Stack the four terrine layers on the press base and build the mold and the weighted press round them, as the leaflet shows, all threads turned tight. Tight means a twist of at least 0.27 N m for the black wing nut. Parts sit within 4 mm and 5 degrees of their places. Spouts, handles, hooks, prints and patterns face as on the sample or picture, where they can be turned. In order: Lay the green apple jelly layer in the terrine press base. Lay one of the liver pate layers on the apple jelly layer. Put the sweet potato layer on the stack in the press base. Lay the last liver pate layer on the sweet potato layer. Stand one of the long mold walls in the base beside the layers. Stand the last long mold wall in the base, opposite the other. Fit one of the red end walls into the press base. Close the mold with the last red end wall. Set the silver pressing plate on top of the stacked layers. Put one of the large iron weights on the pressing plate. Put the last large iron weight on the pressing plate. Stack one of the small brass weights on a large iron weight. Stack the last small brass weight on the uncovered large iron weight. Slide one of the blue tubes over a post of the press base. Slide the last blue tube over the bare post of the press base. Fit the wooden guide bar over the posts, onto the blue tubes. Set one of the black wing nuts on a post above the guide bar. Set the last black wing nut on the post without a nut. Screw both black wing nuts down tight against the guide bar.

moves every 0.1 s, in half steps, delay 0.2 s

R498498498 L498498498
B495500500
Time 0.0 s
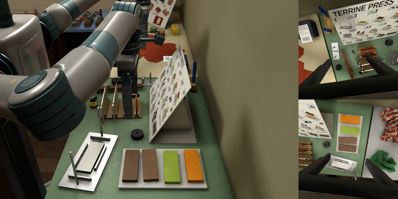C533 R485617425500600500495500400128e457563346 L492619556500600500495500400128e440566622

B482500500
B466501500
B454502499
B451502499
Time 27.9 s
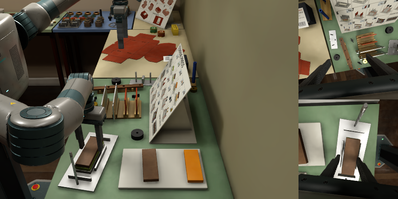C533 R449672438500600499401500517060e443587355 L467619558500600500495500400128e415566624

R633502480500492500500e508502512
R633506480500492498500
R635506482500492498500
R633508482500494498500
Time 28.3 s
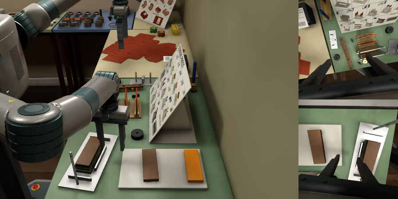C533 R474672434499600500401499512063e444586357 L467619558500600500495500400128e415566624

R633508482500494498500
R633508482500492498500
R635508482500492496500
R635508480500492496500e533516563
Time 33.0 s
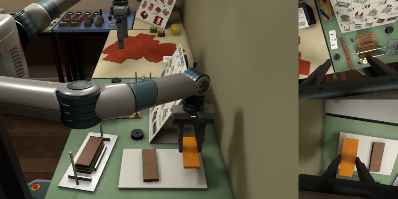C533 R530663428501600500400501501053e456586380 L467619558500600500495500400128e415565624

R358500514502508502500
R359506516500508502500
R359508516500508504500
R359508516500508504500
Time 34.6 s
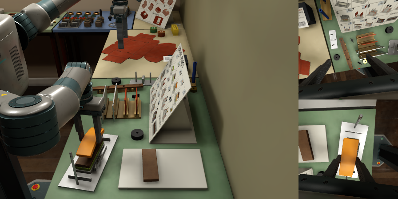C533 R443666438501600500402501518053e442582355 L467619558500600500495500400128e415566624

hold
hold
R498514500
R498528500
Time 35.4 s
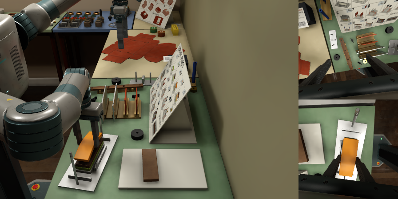C533 R443672438500600500402500518053e443587356 L467619558500600500495500400128e415566624

hold
R498504498500500500510
R498500498500500500507
hold
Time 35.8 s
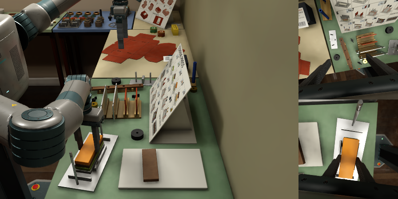C533 R443676438500600500402500518063e443589356 L467619558500600500495500400128e415566624

hold
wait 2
R498478500e500480502
R506460498
R536452493500496500500
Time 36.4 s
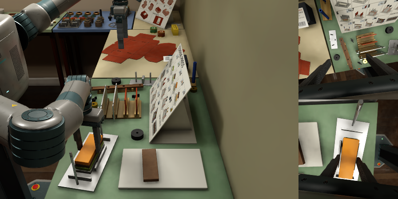C533 R443675438500600500402500518060e443589356 L467619558500600500495500400128e415566624

R571462485500490500500
R603484478500486500500
R619502475500484500503e498502496
R625516473500484500500e504508506
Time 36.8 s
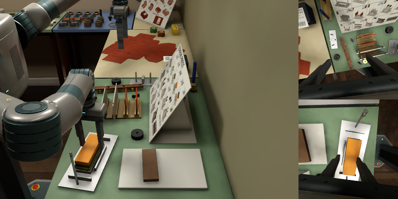C533 R453668436500600500401500513060e442584354 L467619558500600500495500400128e415565624

R627520475500484500500
R627520475500484498500
R625520475500484498500
R625520475500484498500
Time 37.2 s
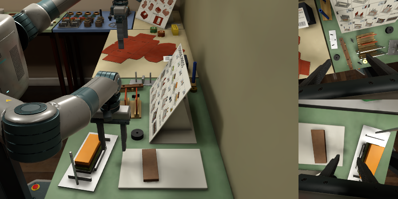C533 R472671433499600500400499505063e443586356 L467619558500600500495500400128e415566624

R619522475500484498500
R591528482500488498500
R558530488500492496500
R526524495
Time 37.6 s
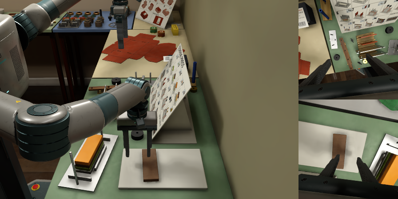C533 R493675429499600500400499496063e447590361 L467619558500600500495500400128e415566624

hold
R500502498
hold
hold
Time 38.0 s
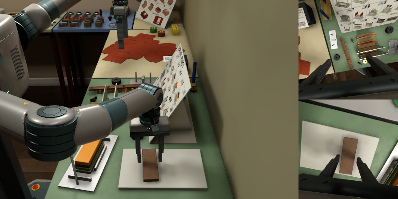C533 R499679428500600500400500493063e447592362 L467619558500600500495500400128e415566624

R498518498
R498534496e504514506
R498538496500502500500
R498524498
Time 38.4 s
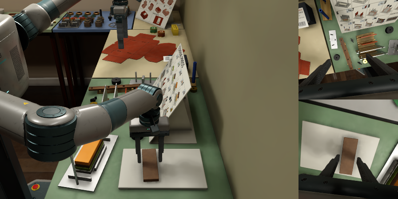C533 R499680428500600500400500493063e448593362 L467619558500600500495500400128e415566624

R498510500
hold
hold
R498498498502500500497
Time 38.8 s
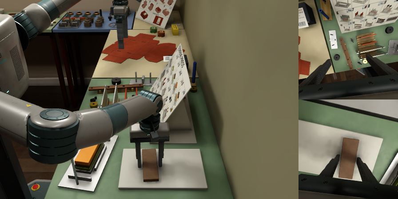C533 R499685427500600500400500494063e448594363 L467619558500600500495500400128e415566624

R498498498502500500496
hold
R498500500500500500497
hold
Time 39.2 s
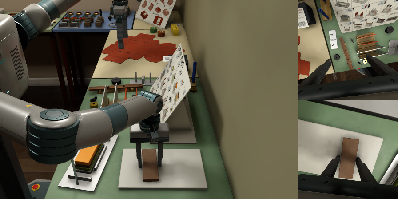C533 R499685427500600500400500494059e448595363 L467619558500600500495500400128e415566624

R498498500500500500497
R498498498
R498498498500500500497
hold
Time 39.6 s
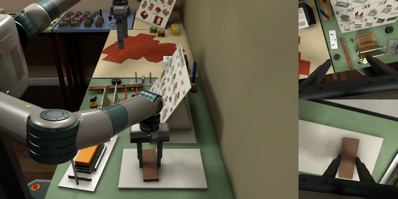C533 R499685428500600500400500494053e448595363 L467619558500600500495500400128e415566624

hold
R498498498500500500496
R498498498500500500509
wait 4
R498476500
R498450500
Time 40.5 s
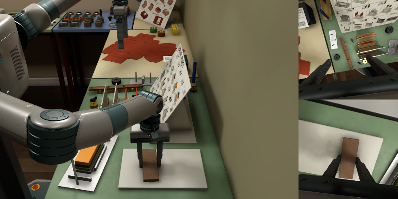C533 R499685427500600500400500494053e448595363 L467619558500600500495500400128e415566624

R496416500500502498500
R488396500500504500500
R454406506500510500500
R414428514500512500500
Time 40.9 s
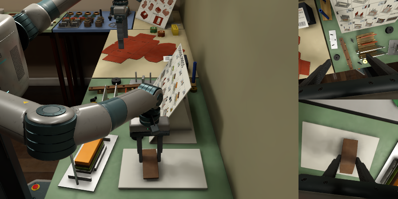C533 R499674428500600500400500495053e447589361 L467619558500600500495500400128e415566624

R383454519500514500500e477466469
R371466521500514502500e477472469
R365474524500514502500e481476477
R365476524500516502500e485480485
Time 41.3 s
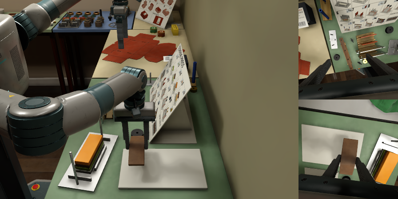C533 R482663431501600500400501503053e443582356 L467619558500600500495500400128e415565624

R363476526500516502500e490480490
R365476526502516502500e492480494
R369484523502514502500e496486498
R381496521502512502500e502494504
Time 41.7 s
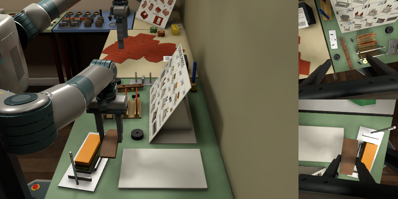C533 R460659435501600500401501512053e440578353 L467619558500600500495500400128e415566624

R415516516500508502500e510508512
R450532508e512522511
R478530503500502502500e508522506
hold
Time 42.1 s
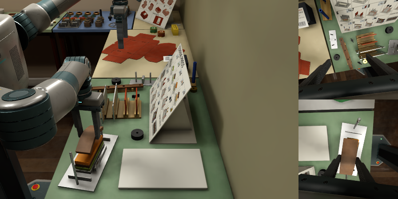C533 R443662438501600500402501517053e441578355 L467619558500600500495500400128e415565624

hold
hold
hold
R498512500
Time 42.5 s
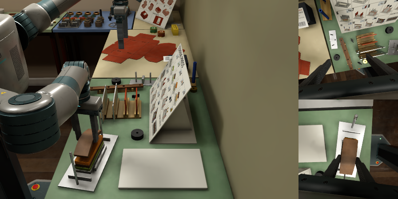C533 R443663438500600500402500518053e442579355 L467619558500600500495500400128e415566624

R500528500
R500542500
R500542498
R496534498
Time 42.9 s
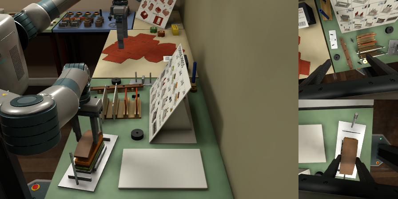C533 R443667438500600500402500518053e442582355 L467619558500600500495500400128e415566624

R496522498
hold
R498504500500500500510
R498500500500500500507
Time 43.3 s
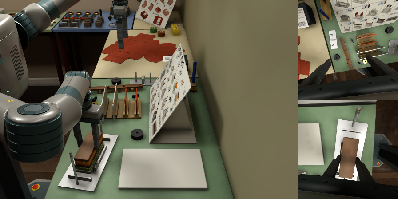C533 R443672438500600500402500518054e443586355 L467619558500600500495500400128e415566624

hold
hold
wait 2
R498480498 L494504490500508500460
R502458494 L489514482500516500460
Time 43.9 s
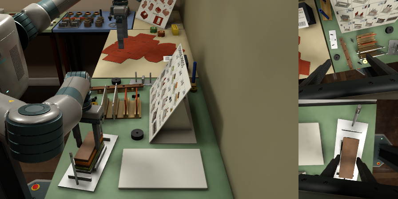C533 R443672438500600500402500518060e443586355 L467619558500600500495500400128e415566624

R515434473e475454475 L483526469500528500460
R532424451e456448450 L476534461500538500460
R549428426e441456436 L474538453500544500460
R558438412 L474540451500546500472
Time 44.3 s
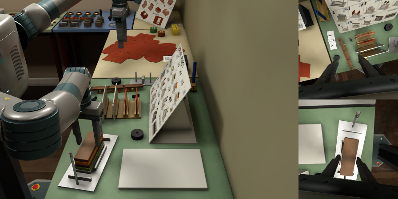C533 R445665436500600500402500518060e439580352 L466622555500600500485500401052e417567623

R564448403 L474540449500546500500
R566452399 L474542451500546500500
R568452399 L474542451500546500500
R568450401 L472544453500546500500
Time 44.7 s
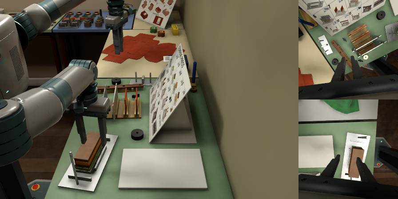C533 R456654419500600501402500518060e428576340 L461630545500600500455500411020e422568620

R566450401e457490466 L472542453498548500500
R566450401e463488474 L472544453498548500500
R566452401e471488479 L474542453498546500500e533508473
R568452401e479492487 L474542453500546500500
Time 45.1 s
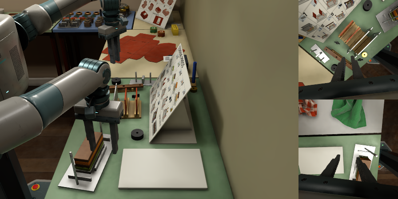C533 R467646404500600501402500518060e419575332 L457637538500600500435500424020e427571617

R568450401e484488491 L474542453500546500500
R566450401e492490496 L474542453500546500500
R566452403 L474542453500546500500
R562452409 L472542453500546500500
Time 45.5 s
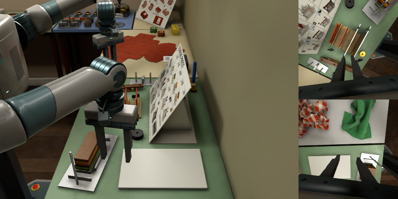C533 R480637385500600501402499518060e415573330 L453645529500600500415500448020e434572611

R551462424 L472544453498548500500
R538470444 L472544455498546500500
R521482469 L474540457498546500500
L476538461500544500500
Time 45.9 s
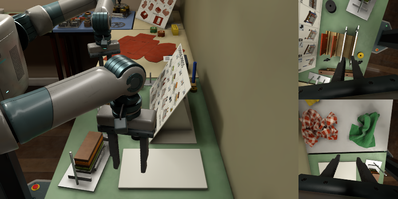C533 R489631372500600501402500518060e415572330 L449652522500600500404500471020e441576605

L483538471500532500500
R498498500 L487538481500520500500
L494528490
hold
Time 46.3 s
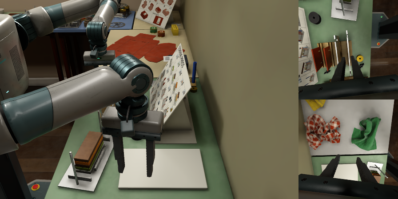C533 R491630369500600501402500518060e415572330 L446659515500600501400500494020e446580598

R498498502
hold
hold
hold
hold
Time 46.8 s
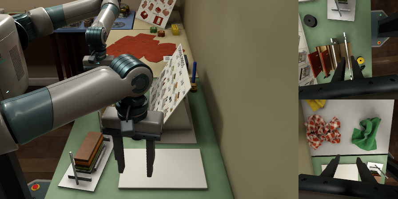C533 R491630369500600500402500518060e415572330 L445662514500600501400500496020e447581598

R498498504 L496498504
R498496506
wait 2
L498498500
R498498500
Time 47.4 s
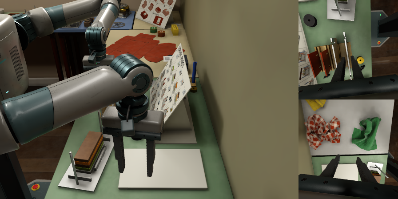C533 R491629370500600500402500518060e416571331 L445662515500600500400500496020e447581598

L498502500
L498520502
L498540504498500498500
L498540504
L500526502
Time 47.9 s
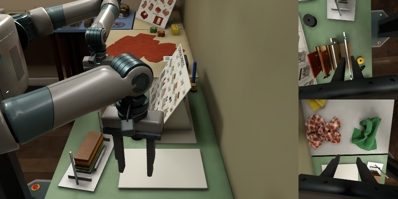C533 R491630370500600500402500518060e416571331 L445665515500600500400500496020e447583598

L498512502
hold
hold
hold
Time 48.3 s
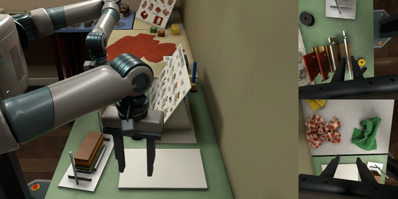C533 R491630370500600500402500518060e416571331 L445668515500600500400500496020e447586599

L498498500500500500480
hold
hold
hold
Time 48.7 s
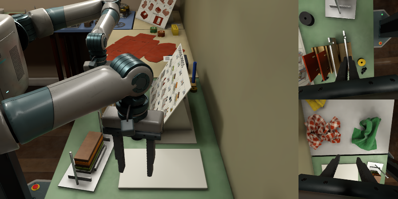C533 R491630370500600500402500518060e416571331 L445668515500600500400500496004e447586599

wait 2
L498476502
L496456496e500468494
L489440472500502500500e515456469
L480444441500504500500e535454436
L470460409500508500500e556468398
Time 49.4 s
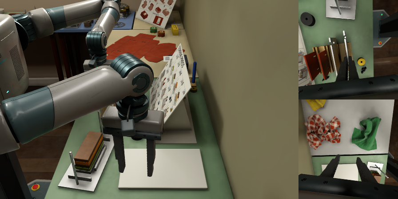C533 R491629370500600500402500518060e416571331 L445663514500600500400500496004e447582598

L465478385500510500500e567478371
L459492374500510500500e568490355
L459496370498510500500e558490345
L457498372498510500500
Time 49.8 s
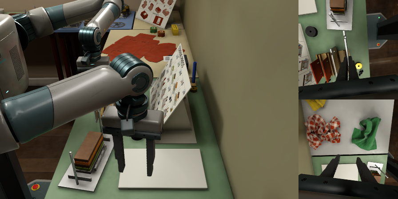C533 R491630370500600500402500518060e416571331 L440658496500600500400500501004e458577577

L457496374498512500500
L457496374498512500500
L457496372498512500500
L461498372498510500500
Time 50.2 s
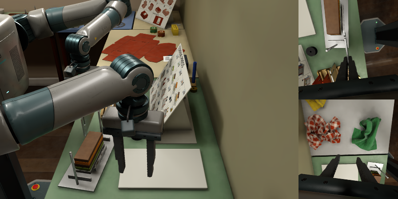C533 R491630370500600500402500518060e416572331 L433658474500600500400500508004e465575550

L469498371498512500500
L497496378498510500500
L525498389498510500500
L539508418
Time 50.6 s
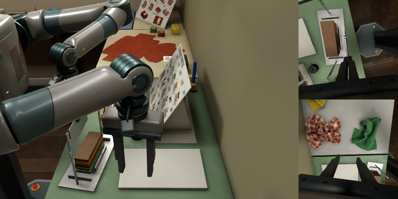C533 R491630370500600500402500518060e416571331 L428658454500600500401500513004e466576525

L532518449498506498500
L519518477
hold
hold
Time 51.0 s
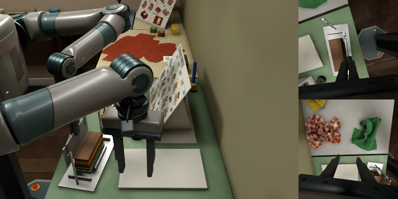C533 R491630370500600500402500518060e416571331 L433661440500600500402500518004e465579517

hold
hold
L502498502
L506500502
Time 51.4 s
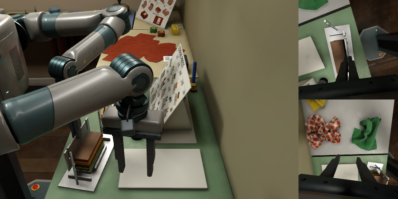C533 R491630370500600500402500518060e416571331 L434661439501600499402501518004e465580517

L508502502
L506506502
L502518502
L500528502e502518498
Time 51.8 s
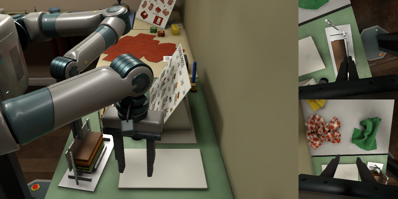C533 R491630370500600500402500518060e416571331 L435662439500600499402501518004e465580517

L498524502e502512500
L498512502
hold
hold
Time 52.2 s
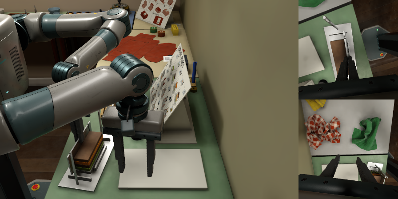C533 R491630370500600500402500518060e416571331 L435666439500600500402501518004e466582517

hold
L498502502
L498506502
L498510502
L498508502
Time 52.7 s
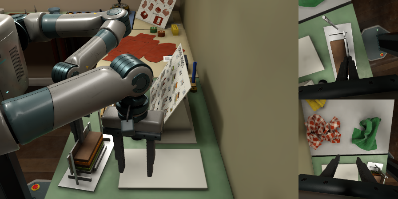C533 R491630370500600500402500518060e416571331 L435667439501600500402501518004e466583517

hold
L498500502
hold
L498500502500500500512
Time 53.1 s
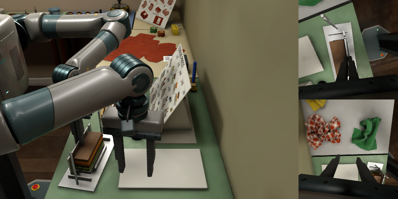C533 R491630370500600500402500518060e416571331 L435668439500600500402501518004e466584517

hold
hold
hold
hold
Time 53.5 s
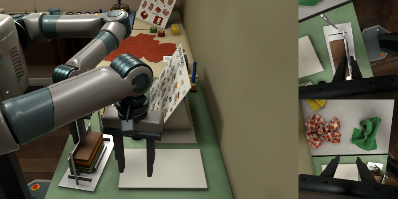C533 R491630370500600500402500518060e416571331 L435668439500600500402500518016e466584517

hold
L498476504
L498456512
L500446548500496500500
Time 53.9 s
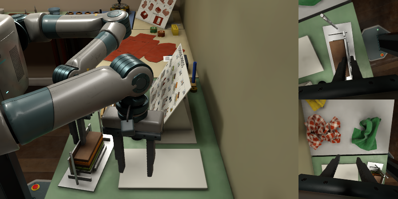C533 R491630370500600500402500518060e416571331 L435668439500600500402500518016e466584517

L502452588500492500500
L503460620500490500500
L504466634500490502504
L506472638500490502500e494480640
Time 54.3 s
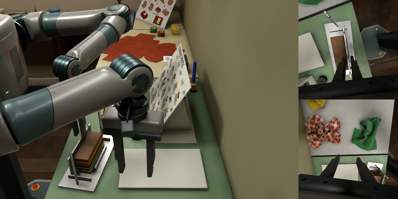C533 R491630370500600500402500518060e416571331 L436660451501600499401501515016e466578529

L510476636500490502500e486484645
L520482635502490500500e478488649
L528488635502490500500e468496649
L536496635502490500500e460506650
